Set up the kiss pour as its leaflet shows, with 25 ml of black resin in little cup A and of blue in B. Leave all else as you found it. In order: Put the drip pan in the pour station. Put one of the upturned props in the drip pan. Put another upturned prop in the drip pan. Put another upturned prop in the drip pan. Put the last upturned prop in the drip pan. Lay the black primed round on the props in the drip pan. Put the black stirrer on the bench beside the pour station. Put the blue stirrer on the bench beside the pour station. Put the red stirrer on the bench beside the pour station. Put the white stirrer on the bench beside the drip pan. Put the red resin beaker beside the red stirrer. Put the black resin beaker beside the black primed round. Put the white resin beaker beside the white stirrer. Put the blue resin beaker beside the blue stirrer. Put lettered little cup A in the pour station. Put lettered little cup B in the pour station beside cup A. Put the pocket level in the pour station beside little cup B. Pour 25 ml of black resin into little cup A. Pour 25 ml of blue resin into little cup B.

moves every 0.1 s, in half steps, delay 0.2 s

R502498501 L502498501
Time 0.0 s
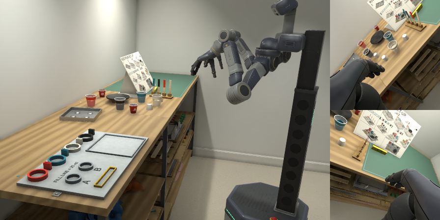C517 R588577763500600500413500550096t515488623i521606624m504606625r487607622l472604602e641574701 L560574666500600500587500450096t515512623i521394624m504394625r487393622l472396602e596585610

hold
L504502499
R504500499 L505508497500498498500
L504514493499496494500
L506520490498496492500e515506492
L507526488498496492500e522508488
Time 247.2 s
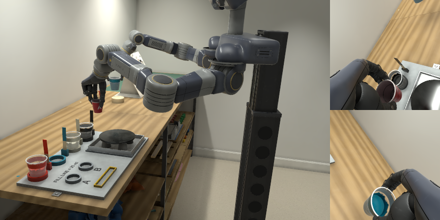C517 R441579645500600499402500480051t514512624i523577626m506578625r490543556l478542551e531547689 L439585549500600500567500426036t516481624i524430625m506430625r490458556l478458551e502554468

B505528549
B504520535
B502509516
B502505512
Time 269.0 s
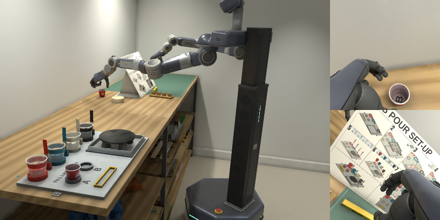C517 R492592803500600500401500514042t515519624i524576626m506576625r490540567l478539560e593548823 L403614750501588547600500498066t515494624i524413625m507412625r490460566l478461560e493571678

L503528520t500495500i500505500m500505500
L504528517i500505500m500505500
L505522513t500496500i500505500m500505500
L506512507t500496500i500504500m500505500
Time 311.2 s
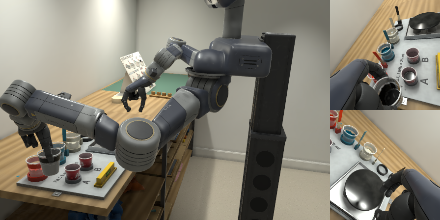C517 R476592554500600500401500513033t515523625i524571626m507570625r490540566l479539559e518536628 L422599457522597508541499409050t515487624i523421625m507421625r489457556l478458551e490568407

L513478503
L528452503500498502500e513480484
L539430517500496502500e516472482
L548420535500494500500e513468484
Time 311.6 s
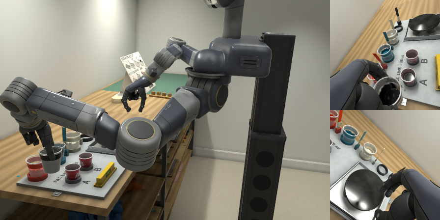C517 R475592554500600500401500513033t515523625i524571626m507570625r490540566l479539559e518536628 L423596457522597509541499409050t516487624i523421625m506422625r489457556l478458551e491567407

L546422559500494500500
L540434577500492500500t499489499
L531446591500492500500
L525460599500494498500e466468521
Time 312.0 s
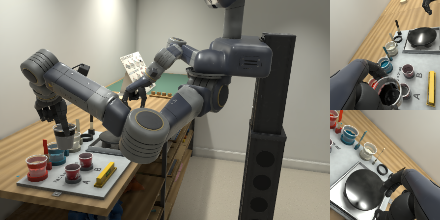C517 R476592554500600500401500513033t515523625i524571626m507570625r490540566l479539559e518537628 L433580467520597509545499411050t516487624i523421625m506422625r489457556l478458551e494561403

L520470604502494500500e463468526
L516478605502492500500e459472533
L512486606500492500500e452474541
L508494607500492500500e449480550
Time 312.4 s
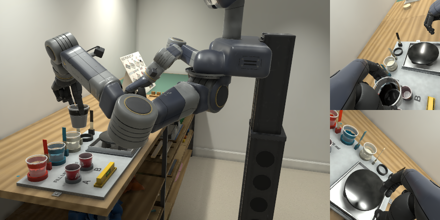C517 R475592554500600500401500513033t515523625i524571626m507570625r490540566l479539559e518537628 L437572489520597511550499413050t515487624i523421625m506421625r489457556l478458551e488554407

L504500608502492501500e450482556
L500508607502494501500e451478562
L498516606500494502500
L493520605500492502500
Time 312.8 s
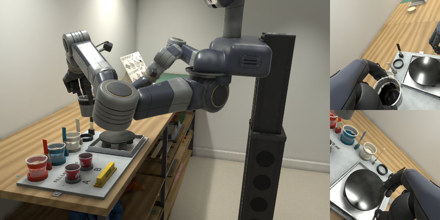C517 R476592554500600500401500513033t515523625i524571626m507570625r490540566l479539559e518537628 L438572515520597512555499417050t515487624i523421625m506421625r489457556l478458551e474548421

L491528603502492500500
L488536600502492500500e464500577
L482544593500494502500e468502580
L479552588500494502500e474510579
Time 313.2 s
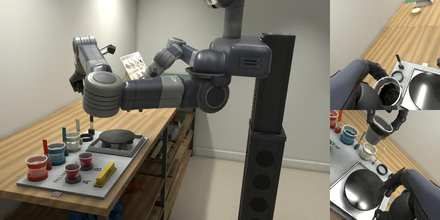C517 R476592555500600500401500513033t515523625i524571626m507570625r490540566l479539559e518536628 L436578538520597513560499420050t515487624i523421625m506421625r489457556l478458551e465546438

L475562581500494502500
L470570571500494502500
L466580560500494502500
L462586547500494502500
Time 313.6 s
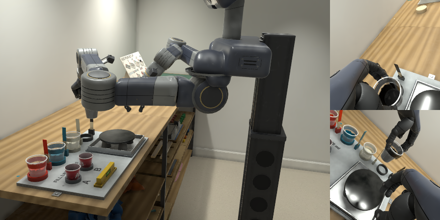C517 R476592555499600500401499513033t515523625i524571626m507570625r490540566l479539559e518537628 L431589555518597514562499422050t515487624i523421625m506421625r489457556l478458551e461549451

L464582530e499540546
L471570516500496502500e503534528
L483544504e502522516
hold
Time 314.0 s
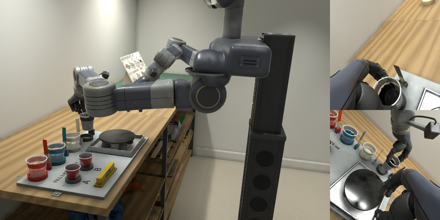C517 R476592555500600500401500513033t515523625i524571626m507570625r490540566l479539559e518536628 L423606565518597514565499424050t515487624i523421625m506421625r489457556l478458551e460557463

L499500496
hold
hold
L503504495502500500500
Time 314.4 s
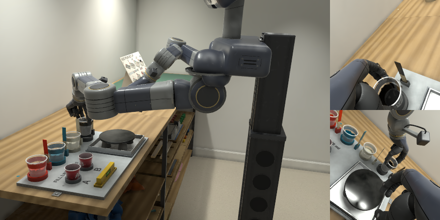C517 R476592555500600500401500513033t515523625i524571626m507570625r490540566l479539559e518536628 L422610565517597514566500425050t515487624i523421625m506421625r489457556l478458551e460560465

L502510493
L503516495
L503518497
L503520497
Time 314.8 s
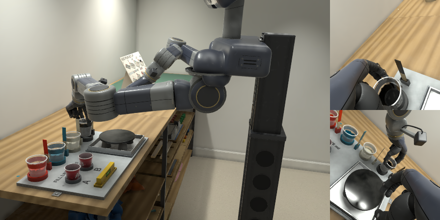C517 R476592555500600500401500513033t515523625i524571626m507570625r490540566l479539559e518536628 L421612565517597515566500425050t515487624i523421625m506421625r489457556l478458551e460561464

L501520498
L502514500
hold
hold
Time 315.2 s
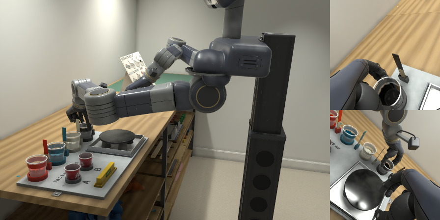C517 R476592555500600500401500513033t515523625i524571626m507570625r490540566l479539559e518536628 L422616564517597515566500425050t515487624i523421625m506422625r489457556l478458551e461564464

Lt500490499i499504499m501505499
Lt500496500i500502500m500502500
Lt500501500i500499500m500499500
Lt500502500i500498500m499498500
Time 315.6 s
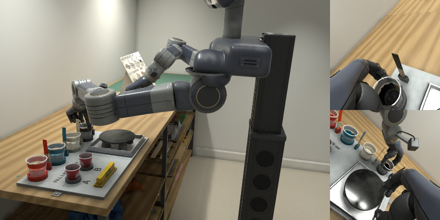C517 R476592555500600500401500513033t515523625i524571626m507570625r490540566l479539559e518536628 L422616564517597515566500425051t515487624i523421625m507421625r489457556l478458551e461564464

Lt500503500i500497500m500497500
Lt500504500i500496500m500496500
Lt500509500i500490500m500490500r500502504l500501502
Lt500513500i500486500m500486500r500501504l501502505
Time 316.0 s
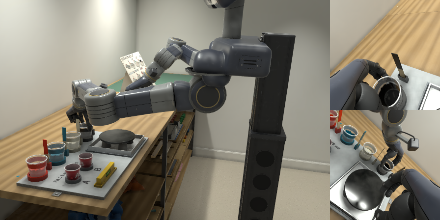C517 R476592555500600500401500513033t515523625i524571626m507570625r490540566l479539559e518536628 L422617564517597515566500424056t515490624i523419625m506419625r489457556l478458551e461564464

Lm500488500r500502507l500501504
Lt500506500r500500504
L501498498r500500503l500500502
Lr500500502
